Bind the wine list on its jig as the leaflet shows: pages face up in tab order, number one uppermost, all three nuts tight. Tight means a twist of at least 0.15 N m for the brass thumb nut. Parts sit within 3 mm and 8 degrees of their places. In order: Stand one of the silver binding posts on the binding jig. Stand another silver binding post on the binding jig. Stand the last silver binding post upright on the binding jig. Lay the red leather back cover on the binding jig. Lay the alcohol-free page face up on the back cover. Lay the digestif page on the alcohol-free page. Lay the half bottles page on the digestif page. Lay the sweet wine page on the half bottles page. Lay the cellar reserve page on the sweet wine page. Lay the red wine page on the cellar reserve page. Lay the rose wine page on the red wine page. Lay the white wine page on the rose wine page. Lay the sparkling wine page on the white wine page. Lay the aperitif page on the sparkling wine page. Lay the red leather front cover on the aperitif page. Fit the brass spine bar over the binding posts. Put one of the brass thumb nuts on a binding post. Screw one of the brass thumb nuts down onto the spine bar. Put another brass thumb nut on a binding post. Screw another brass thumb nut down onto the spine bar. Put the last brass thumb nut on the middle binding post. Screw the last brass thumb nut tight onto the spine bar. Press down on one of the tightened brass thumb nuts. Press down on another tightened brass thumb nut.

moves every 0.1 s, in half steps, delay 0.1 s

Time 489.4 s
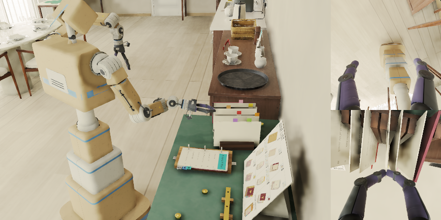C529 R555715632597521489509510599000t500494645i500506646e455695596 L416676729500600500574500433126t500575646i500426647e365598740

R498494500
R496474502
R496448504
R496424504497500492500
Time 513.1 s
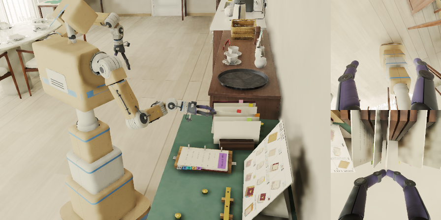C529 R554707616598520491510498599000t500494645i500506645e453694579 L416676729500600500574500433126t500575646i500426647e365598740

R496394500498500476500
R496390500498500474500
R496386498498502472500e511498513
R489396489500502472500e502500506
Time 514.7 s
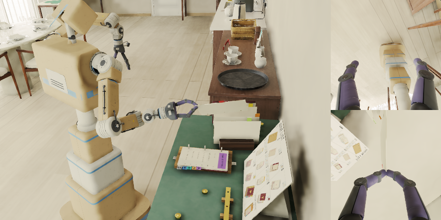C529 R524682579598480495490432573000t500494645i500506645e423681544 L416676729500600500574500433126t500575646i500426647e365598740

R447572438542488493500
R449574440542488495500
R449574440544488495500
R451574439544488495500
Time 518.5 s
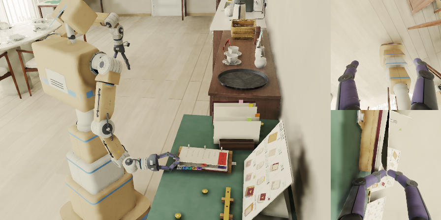C529 R501739551599491496491402516001t500493644i500511646e413693564 L416677729500600500574500433126t500575646i500426647e365598740

R484494473
R473484488494500498500t500497501
R471474516486502501500
R494466553476504504500t500501500
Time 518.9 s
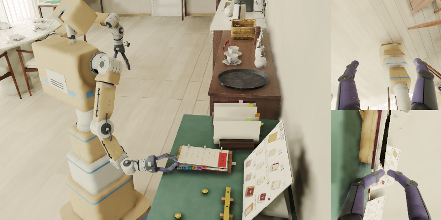C529 R498738548599490496491402518005t500489645i500510646e411692563 L416677729500600500574500433126t500575646i500426647e365598740

R522464583468504504500t500500501i500501500e492478469
R537464600462504507500t500499501e507490481
R539466601460504507500e520500493
R539470597460502507500
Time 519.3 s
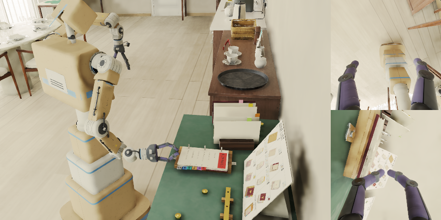C529 R501731563600494494496408538005t500489646i500511646e408688556 L416676729500600500574500433126t500575646i500426647e365598740

R543472597460502507500t500499500
R545476599460502507500
R547480597460502507500
R549486601461500509500
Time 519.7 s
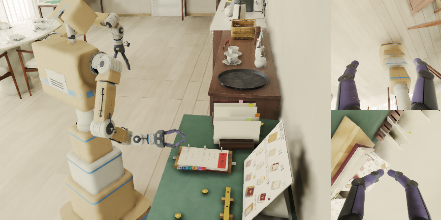C529 R511726584600498493503422563007t500488646i500511646e415691560 L416677729500600500574500433126t500575646i500426647e365598740

R551490599463500509500
R553492596463500509500
R553496594463500509500
R553498596463500509500
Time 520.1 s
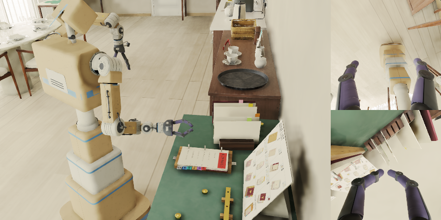C529 R522724605600502492507443582007t500488646i500511646e425698573 L416677729500600500574500433126t500575646i500426647e365598740

R553498594465500509500
R553498594465500509500
R555498596463498509500
R553500594463498511500
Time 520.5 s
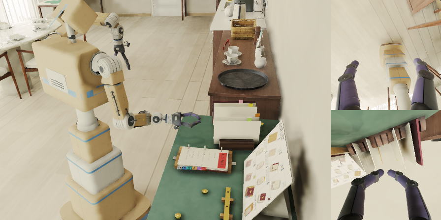C529 R535725626599505491511468594007t500488646i500511646e436700593 L416676729500600500574500433126t500575646i500426647e365598740

R551498591465498511500
R540498575471498508500e553468588
R530498558478498508500
R516496529488500505500
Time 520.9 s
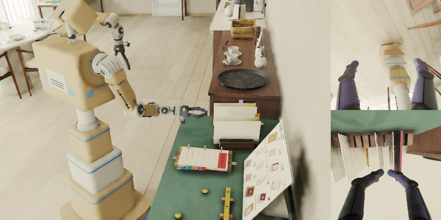C529 R546726645599509490510494599007t500488646i500511646e447695614 L416677729500600500574500433126t500575646i500426647e365598740

hold
hold
hold
hold
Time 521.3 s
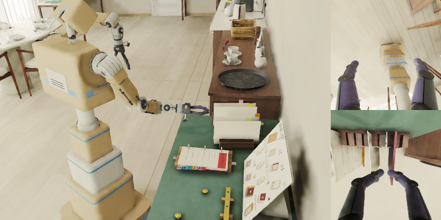C529 R548726649599510490511500599007t500488646i500511646e449693619 L416676729500600500574500433126t500575646i500426647e365598740

hold
R500496498
R500496496
hold
hold
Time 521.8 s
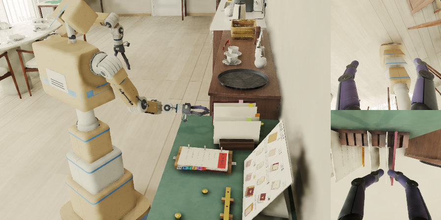C529 R548726649599510490510500599007t500488646i500511646e450693619 L416677729500600500574500433126t500575646i500426647e365598740

hold
R504478498498500504500
R510458497497500510500
R512448497497500514500
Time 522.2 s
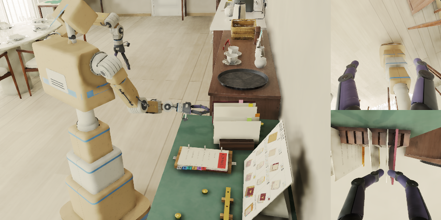C529 R549723648599513489511501599007t500488646i500511646e450693617 L416677729500600500574500433126t500575646i500426647e365598740

R514450497497500514500
R520462497499500508500
R524476496
R526488496500500500500
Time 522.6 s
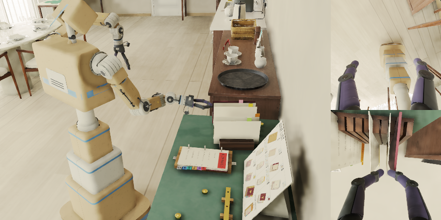C529 R553715648597520489510503599007t500488646i500511646e453694612 L416676729500600500574500433126t500575646i500426647e365598740

R522494496
R512496497
Ri500501501
hold
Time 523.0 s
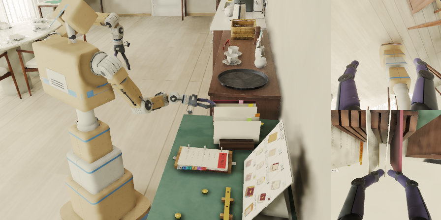C529 R558715647597521489510503599007t500488646i500511646e456692613 L416677729500600500574500433126t500575646i500426647e365598740

R498496498
hold
hold
hold
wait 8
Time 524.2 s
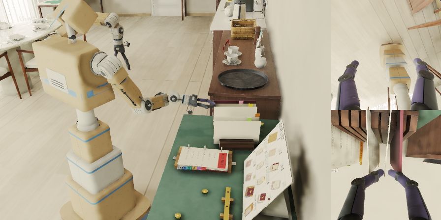C529 R558715647597520489510503599008t500488646i500512647e456692613 L416676729500600500574500433126t500575646i500426647e365598740

hold
Rt500505500i500494500
hold
Rt500505500i500494499
Rt500501500
Rt500510495i500483492
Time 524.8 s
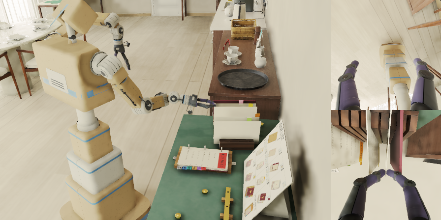C529 R558715647597520489510503599000t500492646i500508647e456692613 L416676729500600500574500433126t500575646i500426647e365598740

Rt500519489i500471482
Rt500524485i500465476
Ri500467477
Ri500466477
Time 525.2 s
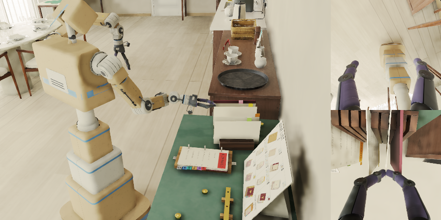C529 R558715647597521489510503599000t500494645i500506646e456692613 L416677729500600500574500433126t500575646i500426647e365598740

hold
R498486500
R498464500
R496438500500500498500
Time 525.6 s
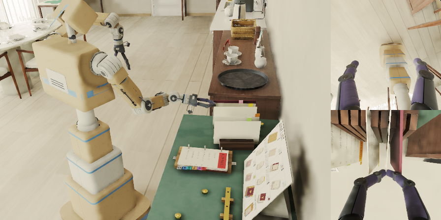C529 R558713647597521489510503599000t500494645i500506646e456692612 L416677729500600500574500433126t500575646i500426647e365598740

R496416500499500492500
R498400500499500484500
R498394498498500478500
R496388500496500474500
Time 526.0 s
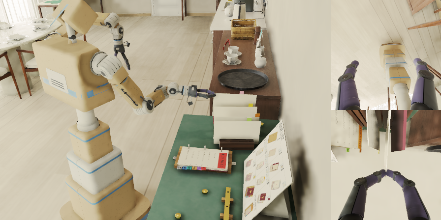C529 R558695648599514490510503599000t500494645i500506646e458691611 L416676729500600500574500433126t500575646i500426647e365598740

R496390498496500472500e508494505
R491392491500498470500e502498500
R480406469508498469500e489510481
R468428444516498473500e483518455
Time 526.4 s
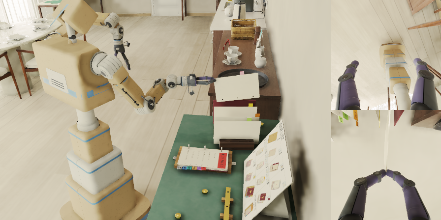C529 R557672646599494491509502600000t500494645i500506646e460691610 L416676729500600500574500433126t500575646i500426647e365598740

R458466421527496482500
R451496407537494487500
R447516404539494491500
R447522404537494491500
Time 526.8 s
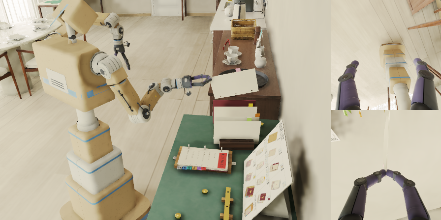C529 R548667629599485492505479598000t500494645i500506646e455695595 L416676729500600500574500433126t500575646i500426647e365598740

R447524404535494491500e437504400
R447524404536492493500e429496403
R447524404536492493500
R447524404536494493500
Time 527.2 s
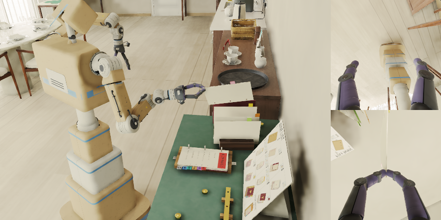C529 R537673609598483494498455589000t500494645i500506646e441696573 L416677729500600500574500433126t500575646i500426647e365598740

R449524403536494493500
R449528407536492493500
R447532408536492493500
R447538412536492493500
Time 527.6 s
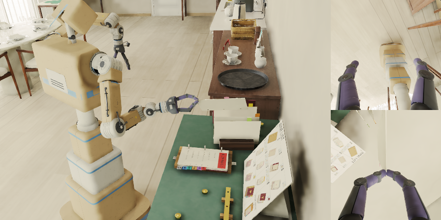C529 R526679589598481495491433574000t500494644i500506646e427688552 L416676729500600500574500433126t500575646i500426647e365598740

R450546415536492495500e453456457
R452554419538492495500e458466473
R452560423540492495500
R453568427540490495500
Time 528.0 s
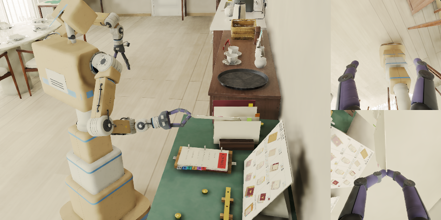C529 R516690571598479496484417553000t500494644i500506646e416678542 L416676729500600500574500433126t500575646i500426647e365598740

R455574435538490495500
R458580441538492495500
R462578449534492496500
R467576454528492496500t500521488i500465476
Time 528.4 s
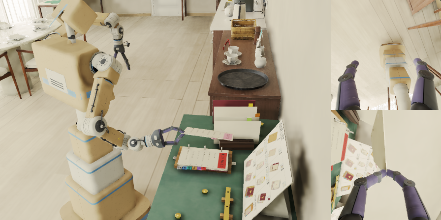C529 R507706558597476497478406527000t500495644i500506646e408679545 L416676729500600500574500433126t500575646i500426647e365598740

R471572462524494498500
R480564473518496499500
R489554487510498499500
R494544494
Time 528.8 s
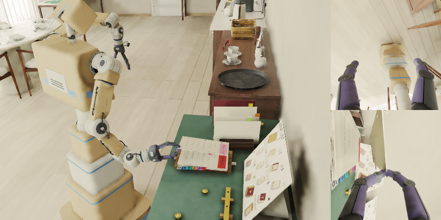C529 R502721551597475499475404511000t500495644i500506646e408688557 L416676729500600500574500433126t500575646i500426647e365598740

R496524498502502502500
hold
R498496498
hold
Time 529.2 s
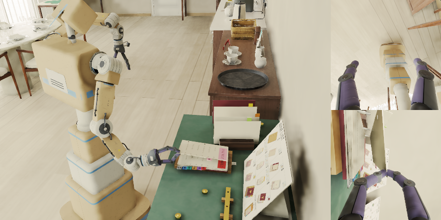C529 R502726551597476498476403510000t500495644i500506646e411693564 L416677729500600500574500433126t500575646i500426647e365598740

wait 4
R496496500
hold
hold
R498500500499500490500i500464475
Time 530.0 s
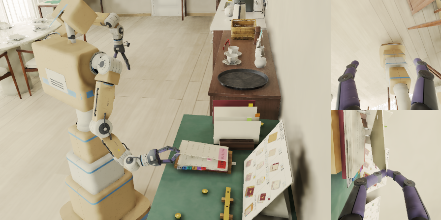C529 R502726550597476498476403510000t500495644i500506646e411692563 L416677729500600500574500433126t500575646i500426647e365598740

R496508502499500486500
R496522506499500488500
R496528504501500492500
R496526502502500496500
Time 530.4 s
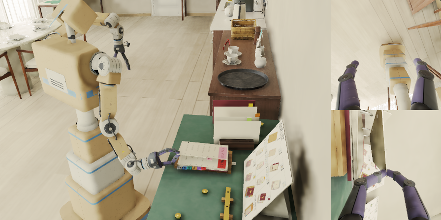C529 R501729551595468498469406511000t500495644i500506646e418697573 L416677729500600500574500433126t500575646i500426647e365598740

R496522500
R498520498496502506500
R498522498493502517500e502500496
R500520498492504525500e485496483
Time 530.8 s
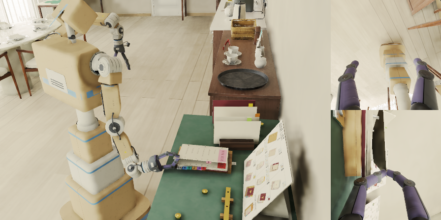C529 R501735551595470498471405512000t500495644i500506646e425699578 L416676729500600500574500433126t500575646i500426647e365598740

R498512498492504525500e470490468
R494504500497502514500e474492472
hold
R496498500500502500500
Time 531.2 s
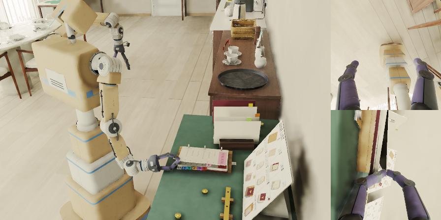C529 R501738551599484497484403516000t500495644i500506646e421698573 L416677729500600500574500433126t500575646i500426647e365598740

hold
R498498500
Rt500516492i500472482
Rt500505497i500489495
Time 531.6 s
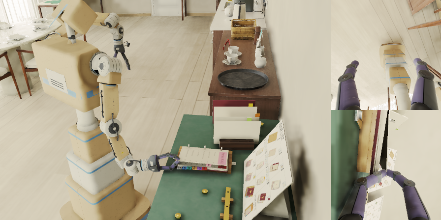C529 R501738551599484497484403517000t500495644i500506646e420698573 L416677729500600500574500433126t500575646i500426647e365598740

R496498498t500499500i500501500
R496498494t500497500i500503500e492498495
R495498488t500496500i500503500e489496491
R484496479e489496491
R478490474498500500500
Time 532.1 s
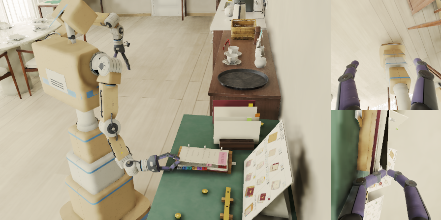C529 R501738550599484496484403517001t500493644i500510647e419697572 L416677729500600500574500433126t500575646i500426647e365598740

R477474488490500501500t500498500
R485458509482502501500i500501500e449462436
R506444530470506506500t500500501e445444412
R529438544461508509500t500499501i500501500e470442416
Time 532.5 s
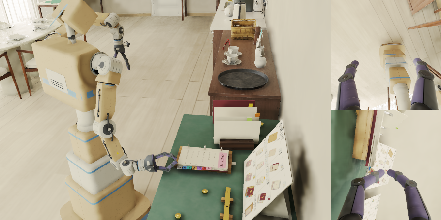C529 R497734548599484497486404524005t500489645i500511647e412693564 L416676729500600500574500433126t500575646i500426647e365598740

R540440551455508511500t500499501e497452430
R542448549455506511500
R544456549455504511500
R546464553453504511500
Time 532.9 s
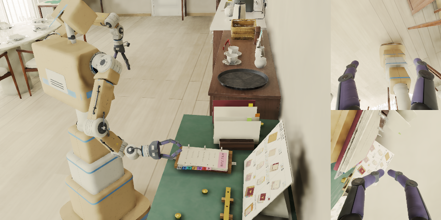C529 R505722557599491494496415552007t500488646i500511647e410683548 L416677729500600500574500433126t500575646i500426647e365598740

R550474558451504510500
R557484564451504510500
R561496570453502511500
R564504574453502513500
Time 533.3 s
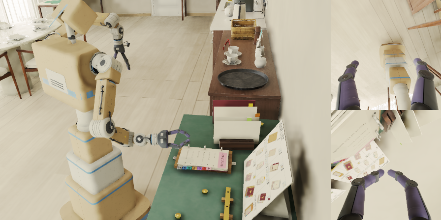C529 R516718570600497493504438579007t500488646i500512647e418683547 L416677729500600500574500433126t500575646i500426647e365598740

R566512573453500513500
R566518573453500513500
R561520572455500513500
R559520570455500513500
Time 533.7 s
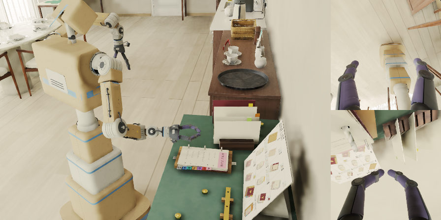C529 R531721585600504491509469595007t500488646i500512647e430691557 L416677729500600500574500433126t500575646i500426647e365598740

R548516557463498513500
R535510542473498510500
R518504523484498505500
R505500508
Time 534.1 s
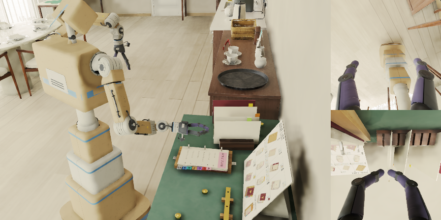C529 R542725597599510490510497599007t500488646i500512647e440695568 L416677729500600500574500433126t500575646i500426647e365598740

R498496500
hold
R498492500500500502500
R504472500503502508500e515488483
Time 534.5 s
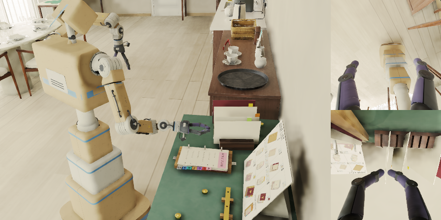C529 R543725599599510490510500600007t500488646i500512647e441695569 L416676729500600500574500433126t500575646i500426647e365598740

R512448497507500512500
R518444499507500514500
R524452498505500512500
R530468498
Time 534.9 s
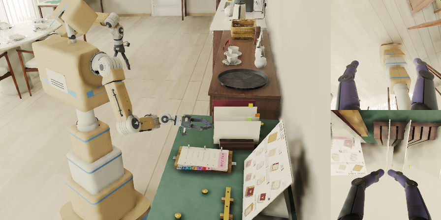C529 R546718598598518490510497599007t500488646i500512647e444692564 L416676729500600500574500433126t500575646i500426647e365598740

R530486498
R518494497
hold
hold
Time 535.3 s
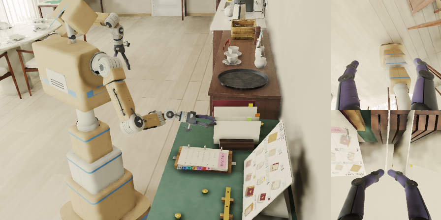C529 R552715598597521490511497599007t500488646i500512647e449690563 L416677729500600500574500433126t500575646i500426647e365598740

hold
R498496500t500504501i500494500
hold
Rt500505500i500494499
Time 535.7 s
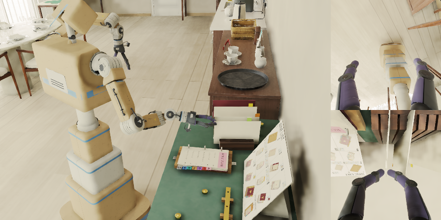C529 R552714598597521490510496599003t500490646i500509647e448690563 L416676729500600500574500433126t500575646i500426647e365598740

Rt500505498i500493497
Rt500514493i500480489
Rt500522487i500469479
Rt500524485i500465476
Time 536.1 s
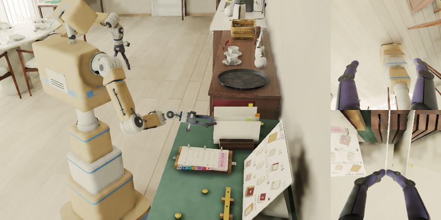C529 R552714598597521490510496599000t500493646i500506646e449690563 L416676729500600500574500433126t500575646i500426647e365598740

hold
Ri500466477
hold
R496492500
R496470500
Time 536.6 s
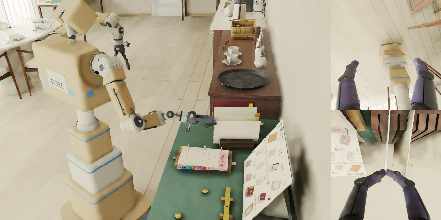C529 R552714598597521491510496599000t500494645i500506646e449690563 L416676729500600500574500433126t500575646i500426647e365598740

R498446498500500498500
R498434498499500486500
R496434498498502472500
R494444496497502458500
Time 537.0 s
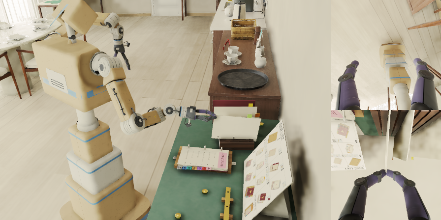C529 R552704598598515491510496599000t500494645i500506646e449688561 L416676729500600500574500433126t500575646i500426647e365598740

R489456493499502452500
R474474480513500461500
R459490465530496474500
R446508450541492483500
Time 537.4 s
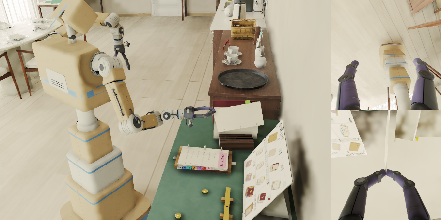C529 R548696595599488490509487599000t500494645i500506646e446691563 L416677729500600500574500433126t500575646i500426647e365598740

R438520442547490487500
R436526441549488486500
R436526443549488488500e450490474
R440526444549488488500e454490477
